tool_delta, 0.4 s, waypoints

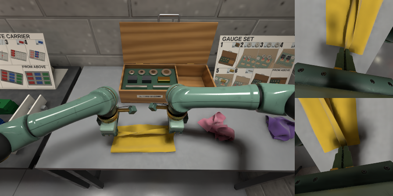R 102 539 279, 0 100 0, 3 0 100, 2. L -135 542 270, 0 100 -1, -1 -1 -100, 3. Base. Head 0 50. Camera 602, 0 77 64, 100 0 0

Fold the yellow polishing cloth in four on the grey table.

R500513522500501499503 L500487522500500501502 B500500500
